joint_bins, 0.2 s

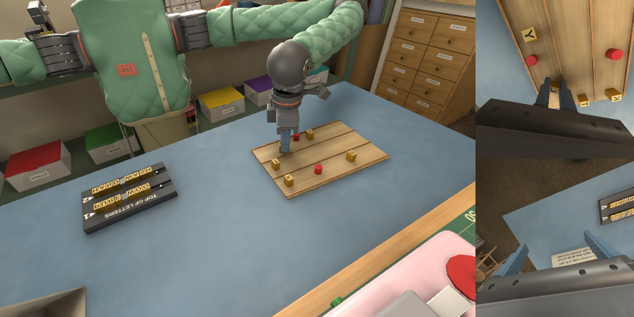R joints 113 67 -84 111 -71 112 -132, 632 -409 274, 0 0 -100, 0 100 0, 110. L joints 97 61 -92 117 95 -93 -59, 677 301 31, -1 1 -100, 90 -44 -1, 17. Torso joints 455. Camera 1119 37 442, -72 22 -66, 36 93 -8

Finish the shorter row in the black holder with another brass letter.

128 128 128 128 128 128 128 255 128 128 128 128 128 128 128 24 128
